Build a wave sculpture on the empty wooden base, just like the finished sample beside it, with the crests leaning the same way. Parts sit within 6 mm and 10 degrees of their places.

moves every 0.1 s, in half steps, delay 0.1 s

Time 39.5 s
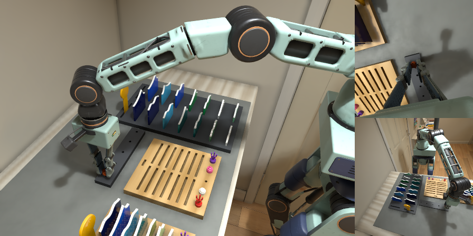C540 R457659375499600500405499532017e540563385

R535452499e525424511
R558460498
R579472497
R593484494
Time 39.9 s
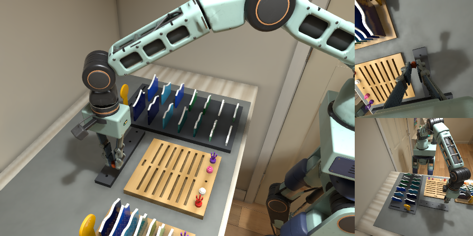C540 R466650375498600500405498532017e546547386

R606494494
R610500495
R613504496
R614506496
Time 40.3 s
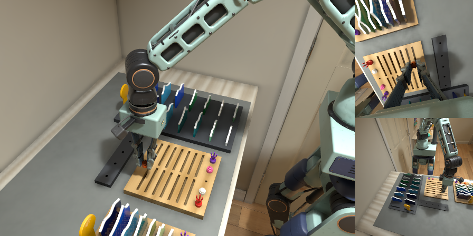C540 R488648374498600500405498532017e557528386

R612504494
R612504494
R608506496
R600512496e541470503
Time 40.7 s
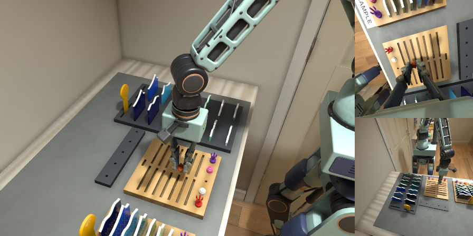C540 R513650372498600500405498532017e570516385

R577524498
R554534499
R529532499
R510526499
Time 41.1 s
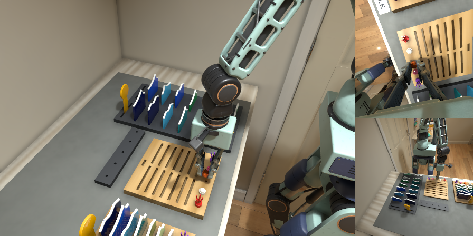C540 R528655371499600500405499532017e575512384

R502514499
hold
hold
R498502501
R498508501
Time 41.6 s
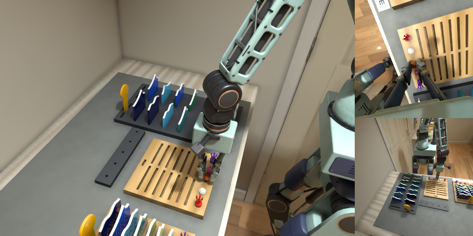C540 R528658371499600500405499532017e573513384

R498512501
R500514500
R502514499
R502516499
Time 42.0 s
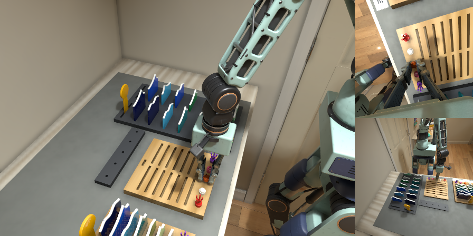C540 R528660371499600500405499532017e571515383

R500518500
R500520500
hold
hold
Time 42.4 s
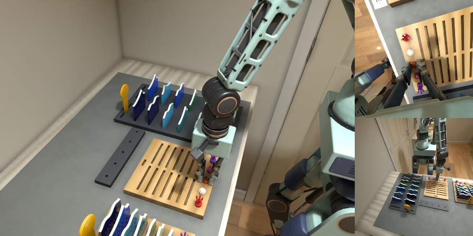C540 R528662371499600500405499532017e570516383

R500508500
R500502500500500500510
R500502500500500500509
hold
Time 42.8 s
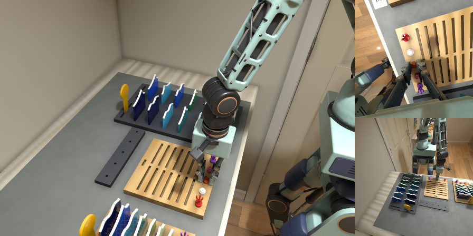C540 R528662371499600500405499532021e570516383

hold
R500496500
R500486500
R501472502
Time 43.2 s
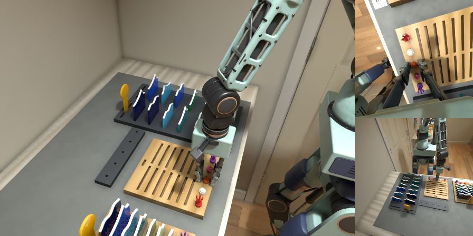C540 R528662371499600500405499532026e570516383

R502454506
R505444515
R509450533
R512462555500500500496
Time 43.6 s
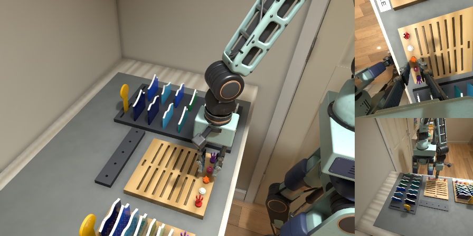C540 R529652374499600500405499532026e577511385

R516476575
R522486592499500498500
R525496601
R526504603
